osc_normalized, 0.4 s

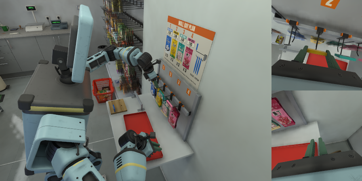R 449 -236 971, 76 0 -64, 0 -100 1, 14. L 582 145 1112, 40 1 -92, 1 -100 -1, 59. Base. Camera 207 -622 1674, 24 77 -59, 96 -29 0

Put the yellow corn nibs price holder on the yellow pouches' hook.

[0.000, 0.000, 0.000, 0.000, 0.000, 0.000, 0.74, 0.006, -0.001, -0.076, 0.000, 0.000, 0.000, 0.10, 0.000, 0.000, 0.000]
